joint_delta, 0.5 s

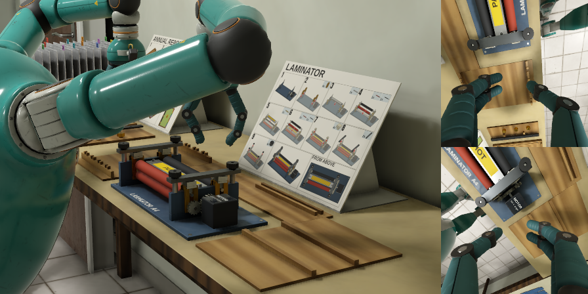R joints 134 84 -75 125 118 -96 105, 389 -200 992, -1 0 -100, 84 -55 0, 40, tips 0 -29 146, 12 28 147, -12 28 147. L joints 130 89 -72 125 -63 97 -126, 391 229 992, 0 0 -100, -97 24 0, 40, tips 0 29 145, 12 -28 147, -12 -28 146. Torso joints 362. Base. Camera -274 -1378 1308, 48 84 -24, 87 -50 0

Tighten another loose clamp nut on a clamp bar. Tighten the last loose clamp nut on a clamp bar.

R499497500499499501502499t500500500i500500500m500501500 L500500500500500500500501t500500500i500499500m500500501 B500500500
